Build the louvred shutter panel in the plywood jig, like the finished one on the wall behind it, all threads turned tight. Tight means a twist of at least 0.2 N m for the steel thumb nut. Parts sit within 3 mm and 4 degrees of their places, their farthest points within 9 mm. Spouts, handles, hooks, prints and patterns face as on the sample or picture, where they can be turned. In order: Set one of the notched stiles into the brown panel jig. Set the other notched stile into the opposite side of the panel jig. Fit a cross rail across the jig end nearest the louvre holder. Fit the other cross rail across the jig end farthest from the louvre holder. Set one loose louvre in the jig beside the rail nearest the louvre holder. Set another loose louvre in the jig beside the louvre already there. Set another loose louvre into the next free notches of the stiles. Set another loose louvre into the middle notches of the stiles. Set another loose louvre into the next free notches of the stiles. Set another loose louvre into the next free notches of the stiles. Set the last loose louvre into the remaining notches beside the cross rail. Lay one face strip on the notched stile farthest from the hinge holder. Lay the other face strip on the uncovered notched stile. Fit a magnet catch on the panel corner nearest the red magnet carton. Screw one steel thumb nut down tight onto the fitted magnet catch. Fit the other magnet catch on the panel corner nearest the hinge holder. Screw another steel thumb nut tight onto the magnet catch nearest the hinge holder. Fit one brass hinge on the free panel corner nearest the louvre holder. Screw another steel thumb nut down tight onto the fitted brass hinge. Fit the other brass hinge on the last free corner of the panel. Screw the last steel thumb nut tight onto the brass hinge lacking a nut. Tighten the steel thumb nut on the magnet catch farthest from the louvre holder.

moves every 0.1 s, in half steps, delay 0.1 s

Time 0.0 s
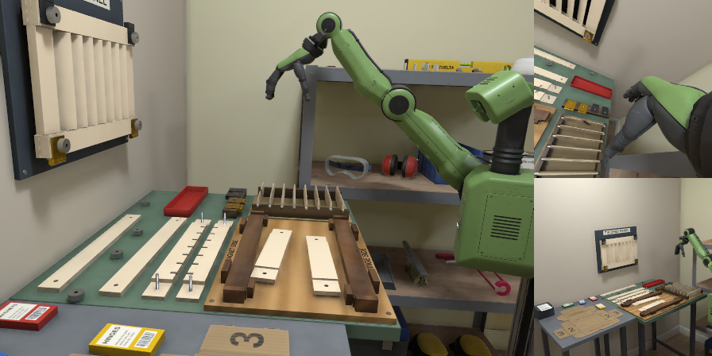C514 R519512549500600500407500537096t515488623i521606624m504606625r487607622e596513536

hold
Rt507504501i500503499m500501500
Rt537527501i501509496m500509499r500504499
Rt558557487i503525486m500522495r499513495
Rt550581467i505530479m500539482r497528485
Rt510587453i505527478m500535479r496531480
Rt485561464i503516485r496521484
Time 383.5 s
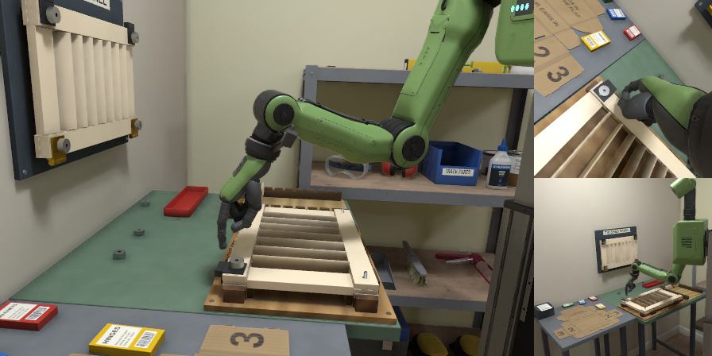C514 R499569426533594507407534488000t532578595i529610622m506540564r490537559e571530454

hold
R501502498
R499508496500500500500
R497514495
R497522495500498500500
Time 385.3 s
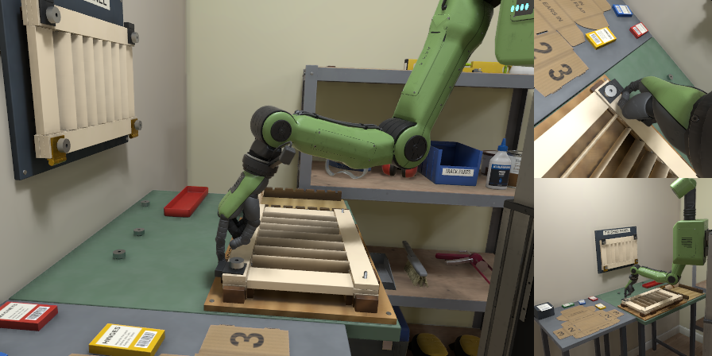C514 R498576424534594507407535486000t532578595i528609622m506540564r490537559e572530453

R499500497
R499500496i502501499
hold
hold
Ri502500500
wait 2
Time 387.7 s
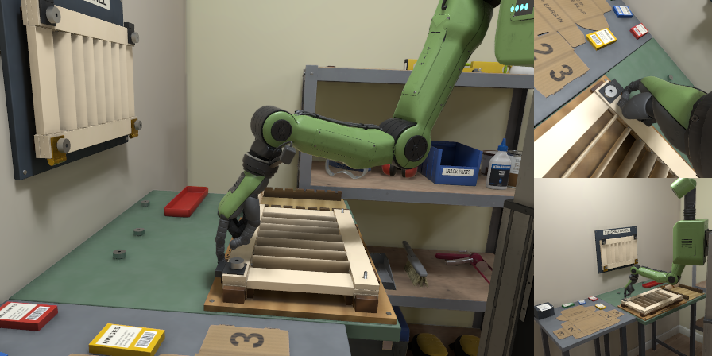C514 R498576423534594506407534486000t532578595i528610621m506540564r490537559e572530452

R498500493
hold
R500498494500498500500
R500498494
Ri503502499
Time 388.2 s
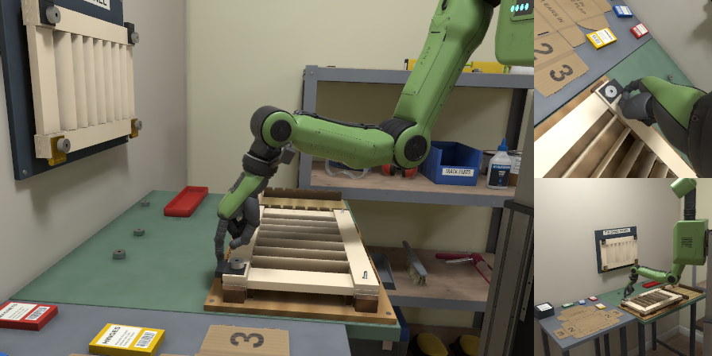C514 R498576423534594506407535486000t532578595i529610621m506540564r490537559e571530452

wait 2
R501498496
R500496500499500502500
R500484500
R500472500500500500500i502502500
R501468498
R501470498500500500500i499499501
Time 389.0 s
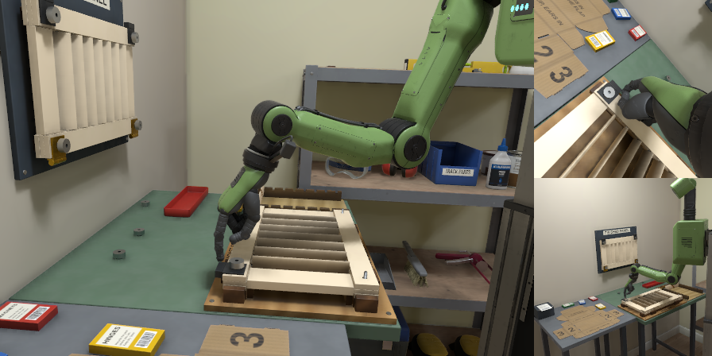C514 R498573423533594506407534486000t532578595i531612620m506540564r490537559e571530453

R501482498i498497501
R502494501i498498500
hold
Ri499500500
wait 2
R502492513500506506500
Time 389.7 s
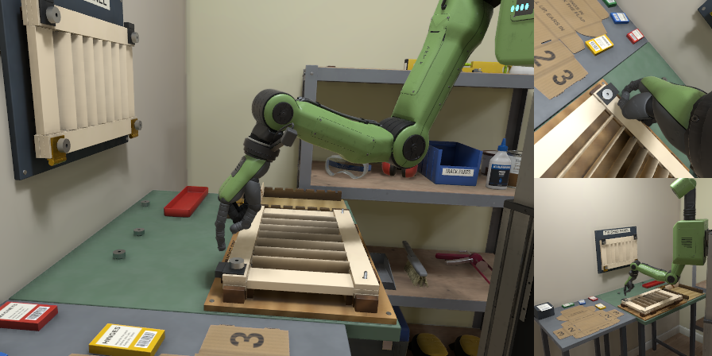C514 R498569423533594506407534486000t532578595i529610621m506540564r490537559e571530452

R505484531499512510500
R515488559501520515500
R526498582503526518500
R531504594503528518500
R530504598504526520500
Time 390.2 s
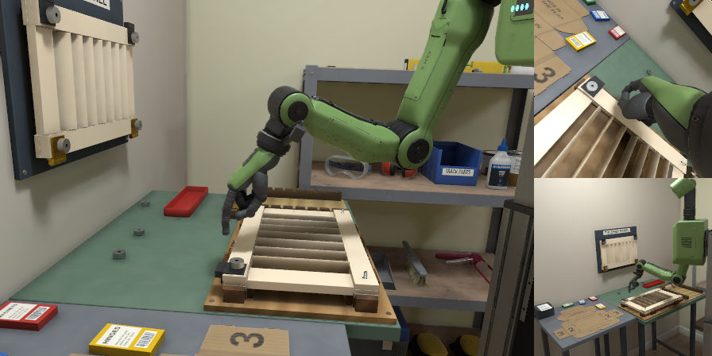C514 R501567435524597503403524500000t532578595i529610621m506540564r490537559e578532464

R529504600503522522500
R529504600505518523500
R529504600505512523500
R529504600504508520500
R527504599505502518500
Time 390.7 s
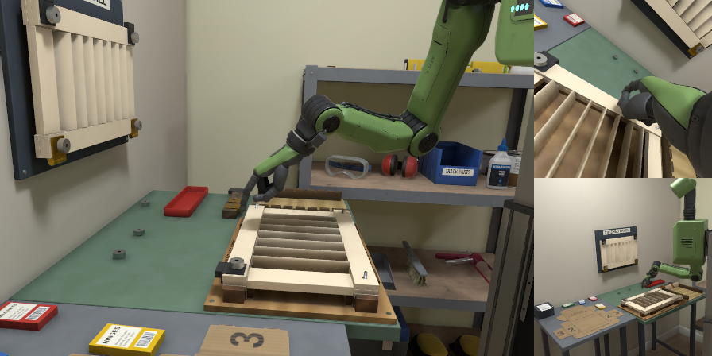C514 R509568462504600504402503519000t532578595i529610621m506540564r490537559e594527493

R526504601503494516500
R523506598502488513500
R519508598500484506500
R518514588498486499500
R517522573493490496500
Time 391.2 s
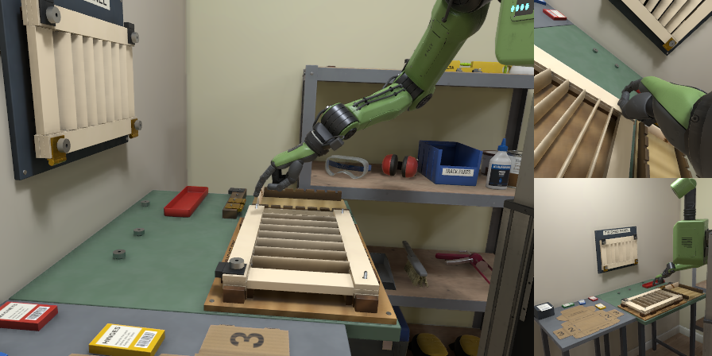C514 R515570489491599506401490512000t532578595i529610621m506540564r490537559e599500527

R515522551494496494500
R512516533496498494500
R508508515
R504502506
hold
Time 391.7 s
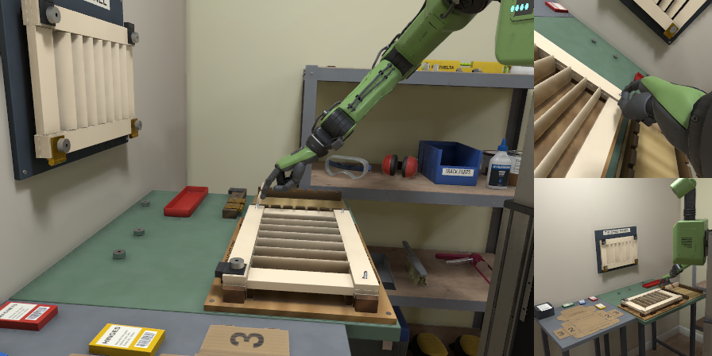C514 R519574501494600500400494508000t532578595i529610621m506540564r490537559e595484535

hold
R498488499501502498500
R498478499
R501484498
R501494498
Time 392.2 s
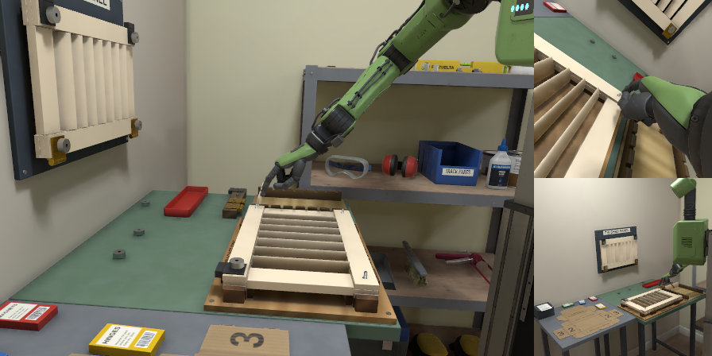C514 R519572501495600501400495509000t532578595i529610621m506540564r490537559e592481537

hold
hold
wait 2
Rt500498502
Rt499484516i498499501m500499512
Rt494457529i497497502m500510540r500501502
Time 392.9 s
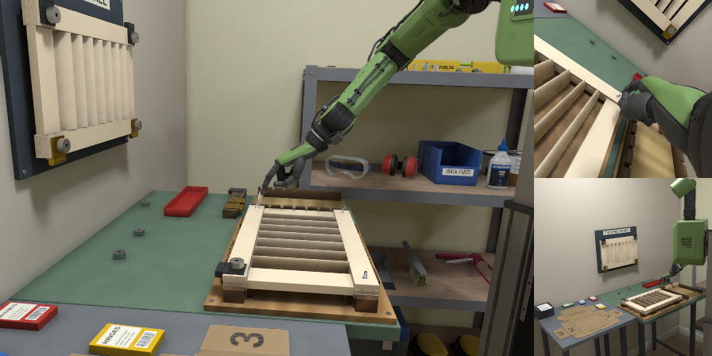C514 R519571501496600501400496509000t532577596i529610621m506540564r490537559e591479537

Rt489432528i496496503m500541557r500501504
Rt487433514i497497502m502564545r500502506
Rt488450500i498498501m501556520r500502506
Rt492473495
Rt496488497m500510499
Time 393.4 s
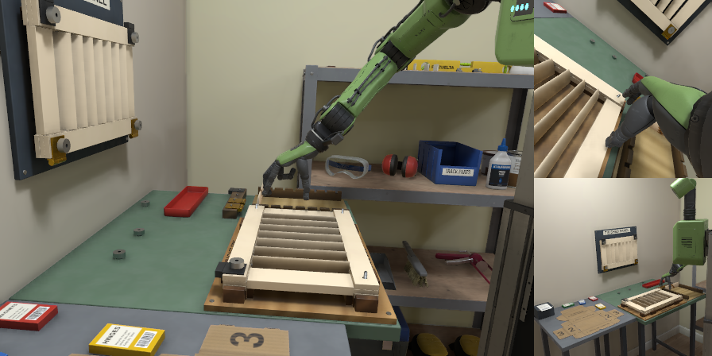C514 R519571501496600501400496509093t517495625i524606624m506601626r490540565e591479537

Rm500503500
hold
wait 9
R500492500500504500500t500506501i500496501m500498500
R500484500501506498500t500515501i500486501m500489500
R501488498t500515501i500486501m500489500
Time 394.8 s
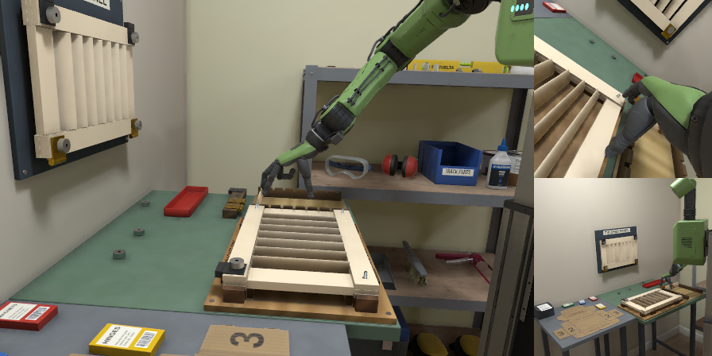C514 R519571501496600501401496510096t515489623i524605625m506606625r490540566e590478537

Rt500512500i500489500m500489500
Rt500513500i500489500m500488500
Rt500514500i500489500m500488500
Rt500514500i500489500m500488500
Rt500510500i500488500m500488500
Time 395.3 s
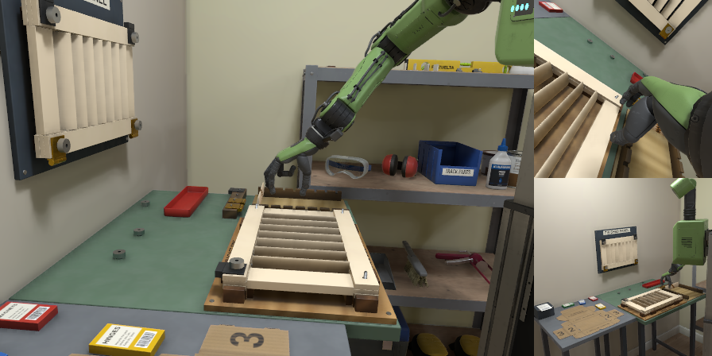C514 R519569501496600501401496511057t515512624i524583626m506586626r490540566e588476538

R499500502t500502500i500495500m500488500
Rt500502500i500495500m500495500
hold
Rt501511498i499492499m500496498r500500498
Rt500502499i500498499m500498499r500500499
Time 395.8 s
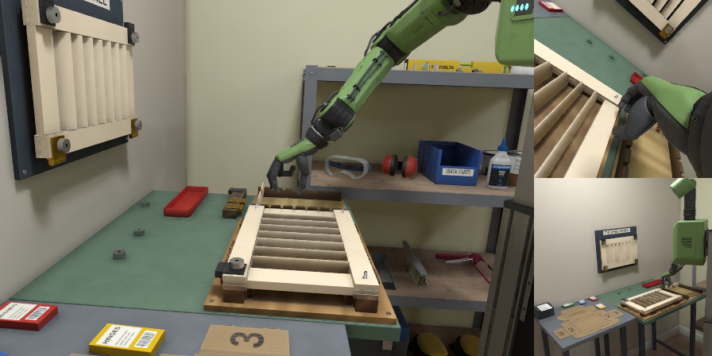C514 R519569501496600501401496511037t515521624i524572626m506574626r490540566e588476538

Rt500508498i500496499m500494499r500500498
Rt499496501i500503500m500501501r500500501 B498500505
Rm500501501 B491500517
Ri500503501 B481499535
R503496499 B473499552
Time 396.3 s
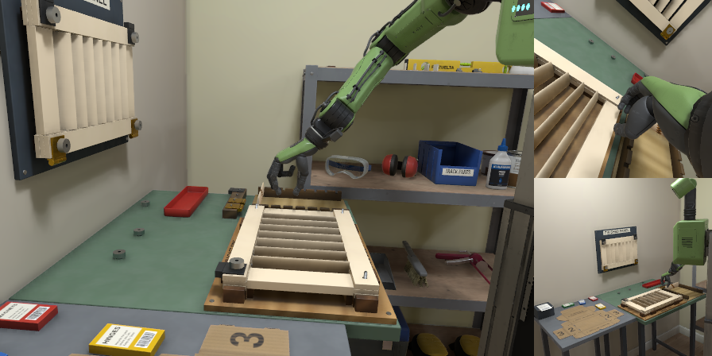C514 R519569499497600501400497509031t515525624i523570625m506571625r490540566e587476537

B468498561
B466498564
B468498560
B474499549
B482499534
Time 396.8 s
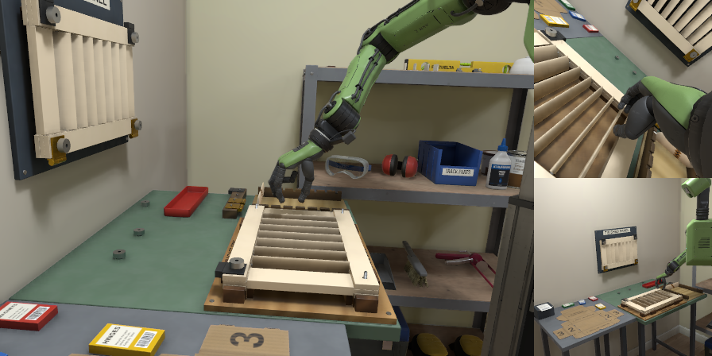C514 R520569481496600500401496488033t514523624i523571626m506571625r490540566e578475532

B492500517
B503500511
R498502499 B516500520
R497502497 B528501539
R494502494 B537501554
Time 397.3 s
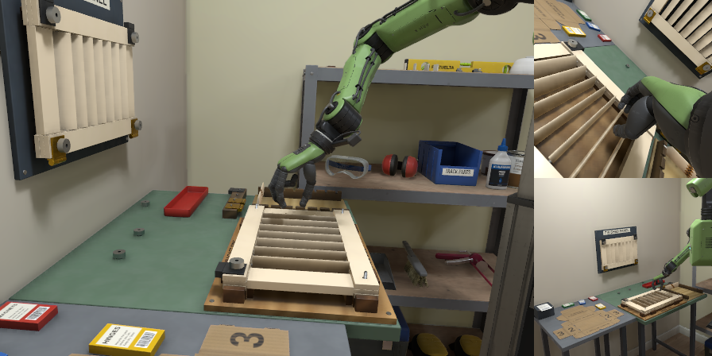C514 R519569471496600500402496479033t514523624i523571626m506571625r490540566e571475527

B542502562
B542502563
B538502558
R506498502 B531501545
B520500529
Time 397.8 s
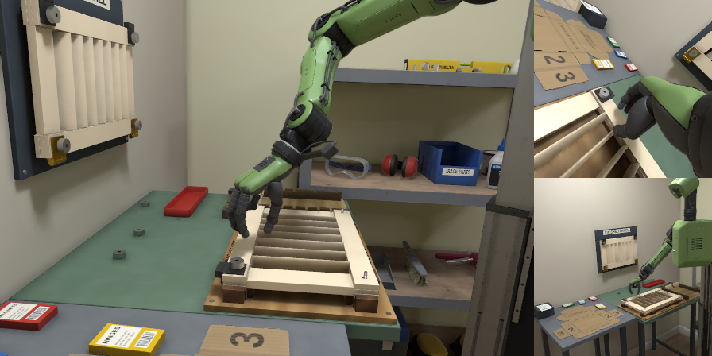C514 R498569425497600499409497458033t514523624i523571626m506571625r490540566e538475492

B508500512
R502498507
hold
hold
hold
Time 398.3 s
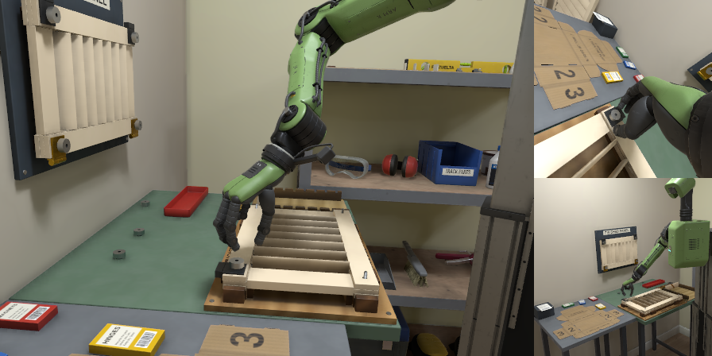C514 R496569414496600499412496453033t514523624i523571626m506571625r490540566e531475482

hold
hold
hold
hold
hold
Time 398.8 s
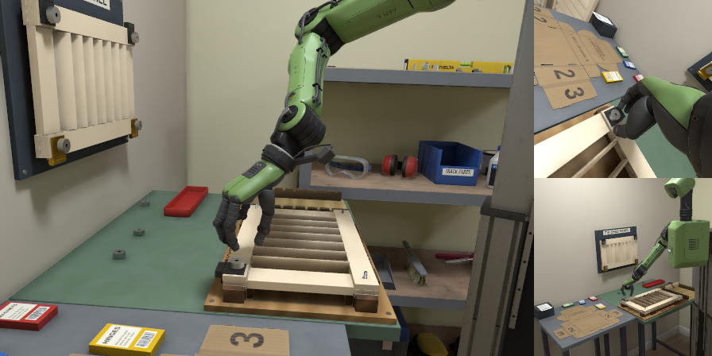C514 R495569414496600499412496453033t514523624i523571626m506571625r490540566e531475483

R498500499499508502500
R496500499497518503500
R496500499496528505500
R496500499496534505500
R497500497497536503500
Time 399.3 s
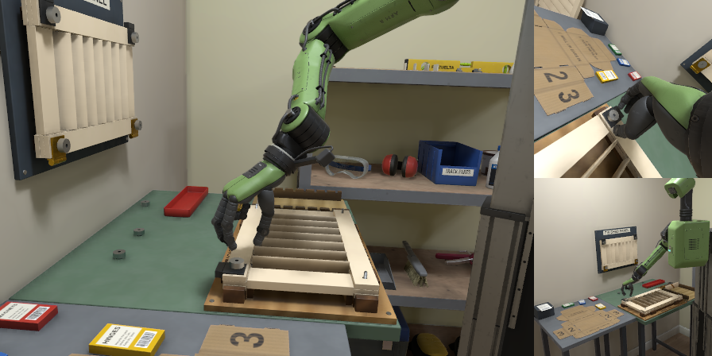C514 R495569414494600498407494465033t514523624i523571626m506571625r490540566e535481484

R495500496497536503500
R496500494497536501500
R494500494500536500500
R493500496500536500500
R493500496501534498500
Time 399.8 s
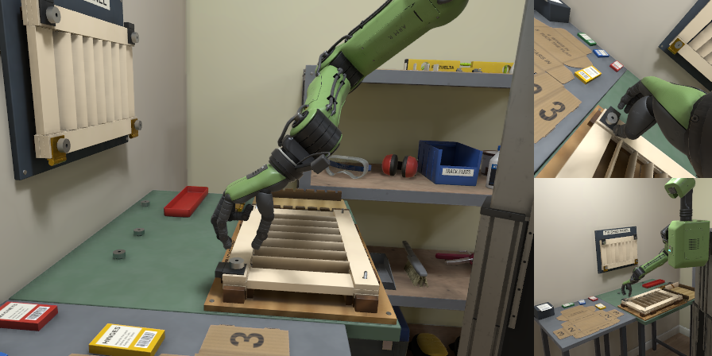C514 R493569413492600498400492498033t514523624i523571626m506571625r490540566e544497481

R493500496503534499500
R496500494503536497500
R496500492502536494500
R498500493502536494500
R497502497499536496500
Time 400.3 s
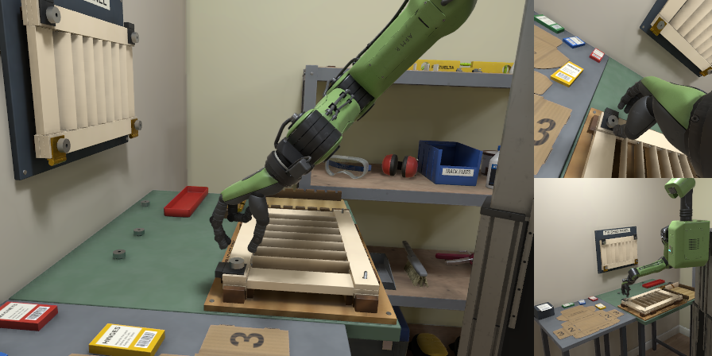C514 R492570412495600502405495531033t514523624i523571626m506571625r490540566e548510470

R496506499499534497500
R498506499499526497500
R498504499498520499500
hold
hold
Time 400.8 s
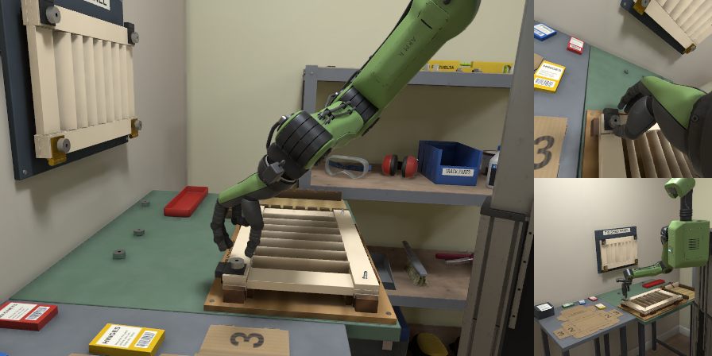C514 R492571411498600501417498556033t514523624i523571626m506571625r490540566e549516461

hold
R499500502500500500500
R500502500
R497512501
R497524501499498497500
R498530499497498497500
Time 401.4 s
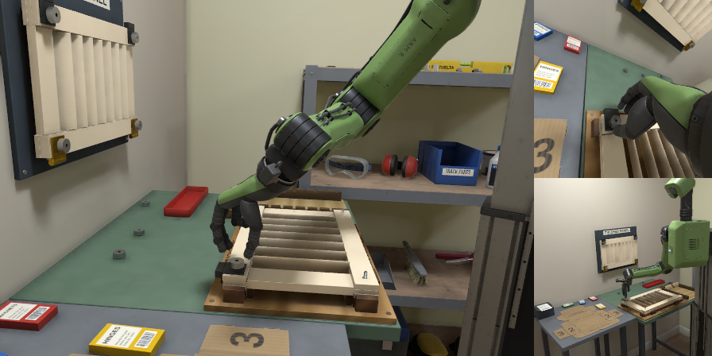C514 R491572411499600501418498557033t514523624i523571626m506571625r490540566e549516461

R500526500497498497500
R502516501
hold
hold
R500502500500494500500t501504500i500498500m500498500
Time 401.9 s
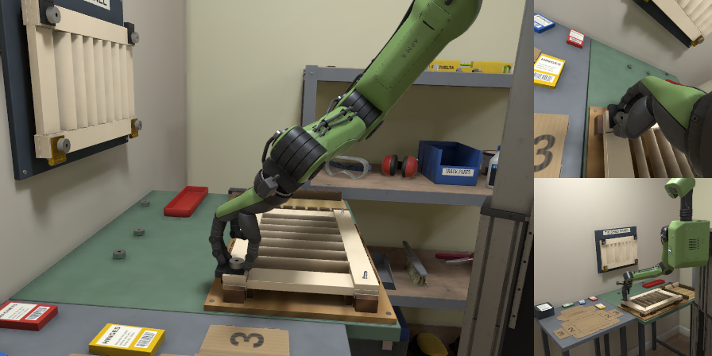C514 R491577411500600499417501556033t514523624i524572626m506571625r490540566e550518460

R500502500500486500500t501508499i500495499m500496499r500500498
R501502498502476501500t501511498i500494499m500495499r500500497
R501502498504470499500t500499500i500499500m500500501r500500501
R499500497507468498500t500497500m500502500r500500502
R499500497509468497500t499496501
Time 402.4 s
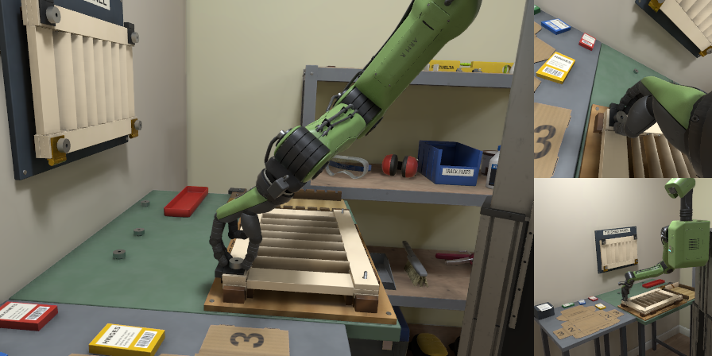C514 R491577411500600501409500542024t515527624i523567625m506567625r490540564e551516464

R499502497511466497500i500502500m500501500
R501502496509468499500t500499500i501502500
R501502496507474498500t500501500
R501502498507482498500
hold
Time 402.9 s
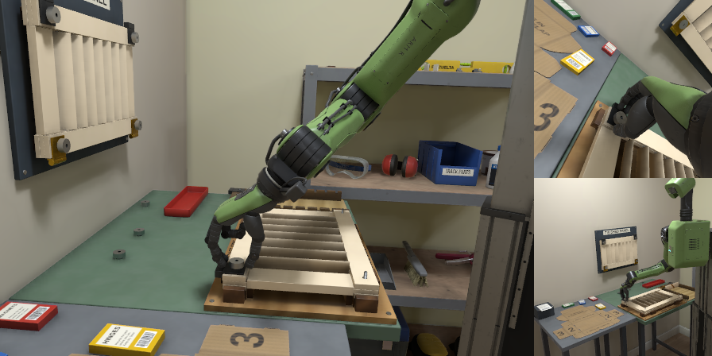C514 R491577411500600510401499515031t515524625i524569625m506570625r490540566e550514467

Ri500501501
R501504498500498500500
hold
hold
Rt500505500i500496500m500496500
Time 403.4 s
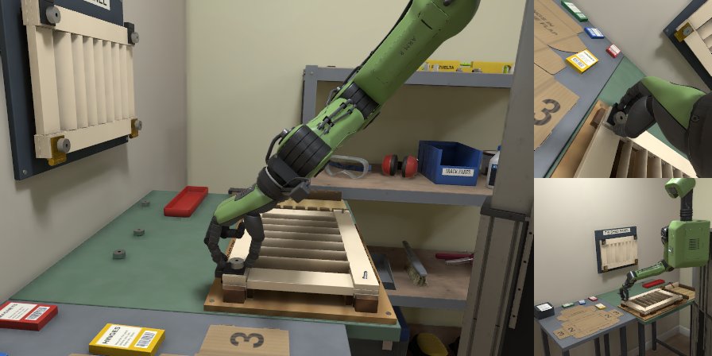C514 R491577411500599512401499510030t515525625i523569626m506570625r490540566e550513467

Rt500506500i500494500m500495500
Rt500503500i500494500m500495500
Rt500501500i500493500m500495500
Rt500500499i500493499m500495500
Ri500493499m500495500
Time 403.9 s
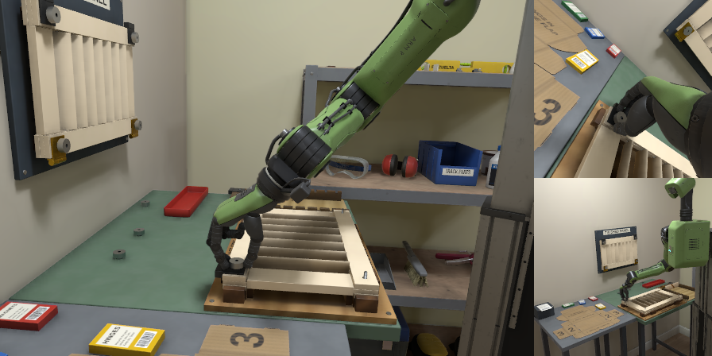C514 R491577411500599512401499510022t515526625i523563626m506563626r490540566e550513467

Rm500499499
Rt502517496i499494498m500494497r500500498
Rt503530490i498489495m499489494r500500497
Rt505539484i497483493m499484492r500500497
Rt504537484m499483492r500500497
